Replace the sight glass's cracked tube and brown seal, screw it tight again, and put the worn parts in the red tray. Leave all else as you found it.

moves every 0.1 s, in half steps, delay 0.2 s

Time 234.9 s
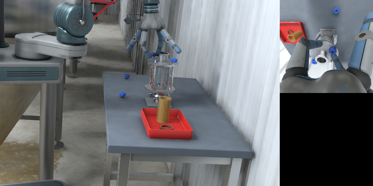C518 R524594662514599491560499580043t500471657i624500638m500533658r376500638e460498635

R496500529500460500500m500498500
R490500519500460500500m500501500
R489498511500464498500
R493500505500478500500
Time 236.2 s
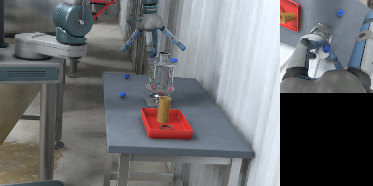C518 R523594668517599496525500597032t500475657i624500638m500526657r376500638e459498635

Rt500505500m500496500
Rt500505500m500495500
Rt500501500m500499500
Rt500511494i498500502m500484492r502500501
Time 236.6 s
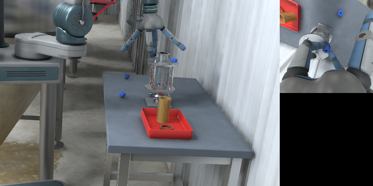C518 R523594668517599496525500597022t500481658i624500638m500522658r376500638e459498635

Rt500521487i495500504m500469480r505500504
Rt500528481i493500506m500460470r507500506
Rt500526483i493500506r507500505
R500498502500508500500t500526483i493500505r507500505
R500498502500524500500i493500505r507500505e506504501
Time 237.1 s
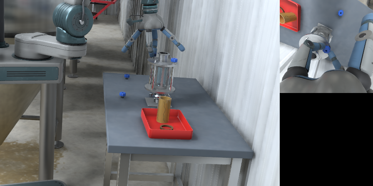C518 R523594668516599496526500597018t500483656i619500643m500520657r382500643e459498635

R500498502500536500500i493500505m500461471r507500505
R500498502500540500500i493500505m500461472r507500505
R500498502500540500500i493500505r507500504
R502498502500540500500i494500503r507500504
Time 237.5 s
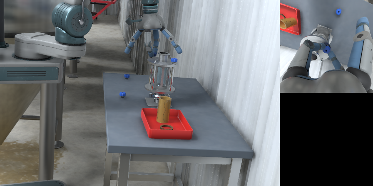C518 R523594668515599493543500591018t500483656i610500649m500520656r390500649e461498637

R502498502500540500500i498500501r508500504
R502498502500540500500r507500504
R502498502500542500500i497500502
R502498502500542500500
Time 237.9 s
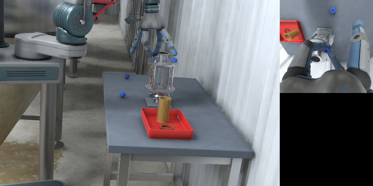C518 R523594668512599489566500575018t500483656i604500653m500520656r399500654e462499639

R502498502500536498500
R502498500500524498500i500500499r501500500
R502498500500518500500
R502498500500516500500i500500499
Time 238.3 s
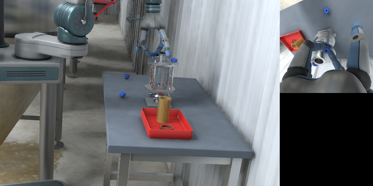C518 R523595668509599486583500555018t500483656i602500655m500520656r402500656e464499642

R502498500500514500500i496500502
R500498500500514500500
R500500500500500500500
hold
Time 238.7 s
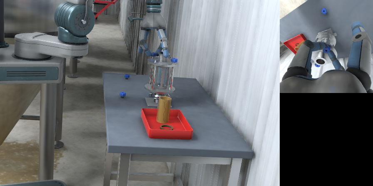C518 R523594668508599485588500547018t500483656i600500654m500520656r403500656e465499642

hold
hold
hold
Rt500525484i499500500m500463473
Rt500513494m500480490
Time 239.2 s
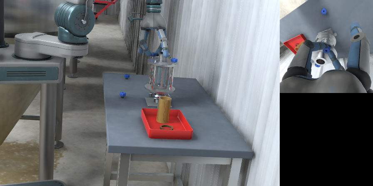C518 R523595668508599485588500548018t500482657i597500656m500520656r403500656e464499642

Rt500499500i501500500m500501500
Rt500498500i501500500m500502500
Rt500496500m500504500
Rt500491500i508500495m500508500r491500495
Rt500490500i515500491m500508500r485500492
Rt500494500i517500489m500505500r481500488
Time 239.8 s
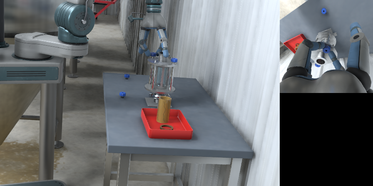C518 R523594668508599485588500548029t500477657i600500655m500525657r401500655e464499642

Ri514500491r484500489
R500490500506500503500i511500492m500500501r489500492
R500476500513500508500i508500493r493500494
R502460498519502510500r495500496
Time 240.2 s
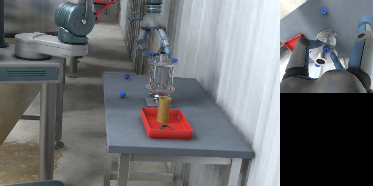C518 R523594669507599486588500548040t500471657i619500643m500530657r381500642e464499642

R500450500521502509500i503500497
R494450515515504508500
R487458536507506505500
R480476563502508502500
